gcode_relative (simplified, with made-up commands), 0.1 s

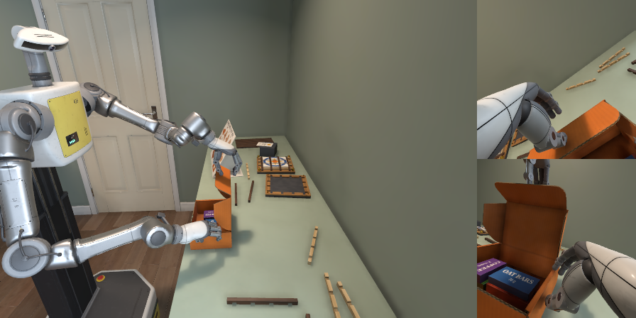R 635 -201 855, 31 49 -81, 92 5 39, 49, tips 13 19 134, 25 85 135, 6 83 135, -12 84 131. L 719 -67 1062, 5 0 -100, -100 0 -5, 36, tips 14 -24 134, 25 -77 136, 6 -77 135, -12 -78 132. Base. Camera 729 -1030 1524, 3 92 -39, 100 -5 -2

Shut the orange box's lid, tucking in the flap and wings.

T1 G91 G1 X0.3 Y-0.2 Z-0.3 A0.0 B0.0 C0.0 S48.1
T1 M100 (index) 0.2 -0.9 -0.1
T2 G91 G1 X-1.0 Y0.0 Z-11.0 A0.0 B2.4 C0.0 S36.2
